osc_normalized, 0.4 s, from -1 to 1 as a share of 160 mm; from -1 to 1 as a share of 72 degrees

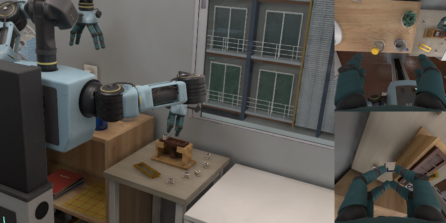R 536 -211 110, -9 16 -98, -84 -54 -1, 13, tips 18 -14 130, 19 15 131, -19 6 128, -19 -6 128. L 422 140 445, 0 0 -100, 0 -100 0, 112, tips 19 66 131, 19 -66 131, -19 -66 131, -19 66 131. Base. Camera -893 -943 753, 83 44 -33, 48 -88 4

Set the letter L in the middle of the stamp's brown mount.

[-0.132, -0.097, 0.126, 0.003, -0.004, 0.508, 1.00, 0.000, 0.000, 0.000, 0.000, 0.000, 0.000, 0.000, 0.000, 0.000, 0.000, 0.000, 0.000, 0.000, 0.000, 0.000, 0.000, 0.000, 0.000, -1.00, 0.000, 0.000, 0.000, 0.000, 0.000, 0.000, 0.000, 0.000, 0.000, 0.000, 0.000, 0.000, 0.000, 0.000, 0.000]
